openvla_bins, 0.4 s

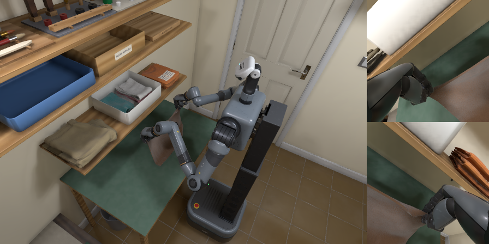R -41 -107 1700, -11 67 73, -80 -49 34, 0, tips 16 32 123, 24 50 125, 6 49 126, -13 48 121. L -219 111 1467, -11 68 73, 89 40 -24, 0, tips 14 -48 120, 24 -48 123, 6 -60 125, -13 -50 121. Base. Camera 1365, 7 -70 -71

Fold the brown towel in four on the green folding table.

107 133 148 136 118 134 0 128 128 128 128 128 128 128 128 128 128 128 128 107 132 149 135 121 138 0 128 128 128 128 128 128 128 128 128 128 128 128 128 128 128
